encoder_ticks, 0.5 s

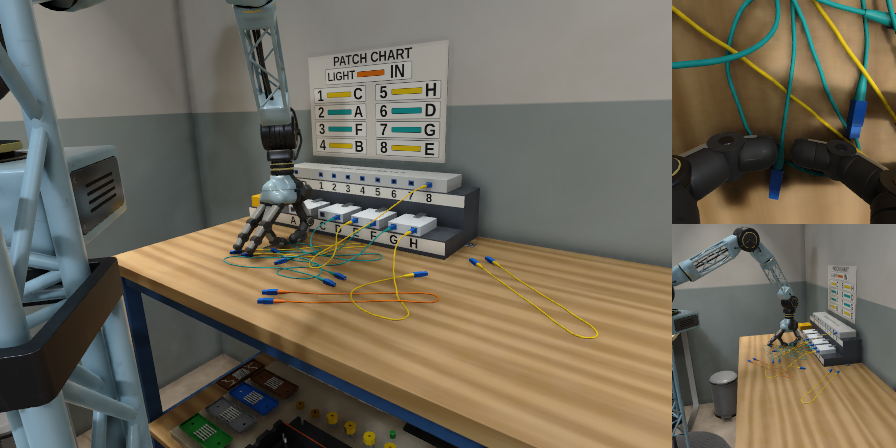R joints 38 58 12 92 -22 40 -131, 653 -350 7, -13 0 -99, -47 88 6, 9, tips 0 -17 158, 30 124 157, 0 15 160, -30 125 157. Torso joints 596. Base. Camera -366 -271 347, 94 -19 -28, -21 -98 -4
2478,2704,2188,3090,1798,2503,557,9,0,-17,158,30,124,157,0,15,160,-30,125,157,596,0,0,2048

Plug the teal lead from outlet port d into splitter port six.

2477,2705,2187,3090,1797,2500,558,0,0,-11,158,30,125,157,0,6,160,-30,125,156,596,0,0,2048
